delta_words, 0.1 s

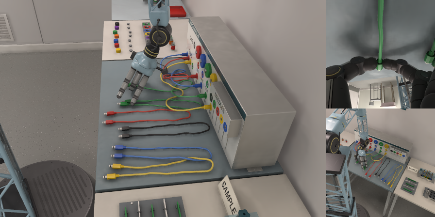R -114 700 1049, -43 90 2, -16 -6 -98, 9, tips 0 -19 158, 30 121 160, 0 14 160, -30 115 164. Camera 1566, 2 62 79, 100 -3 0

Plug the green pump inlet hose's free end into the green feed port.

R left 1 up 7 tipaway 1 close 9t500523486i500493506m500467475r500492505
